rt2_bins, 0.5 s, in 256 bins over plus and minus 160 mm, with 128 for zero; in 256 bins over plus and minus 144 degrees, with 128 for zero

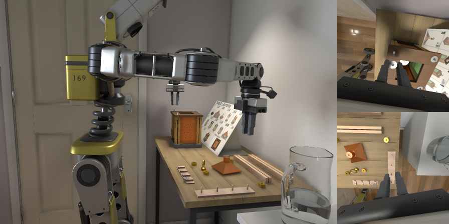R 535 -137 1015, 0 0 -100, 38 -92 0, 16. L 315 540 1038, 0 -1 -100, 100 5 0, 20. Base. Camera 219 -959 1199, 4 99 -14, 100 -4 2

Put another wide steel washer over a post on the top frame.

0 128 128 128 128 128 128 219 128 139 130 128 128 130 220 128 128 128
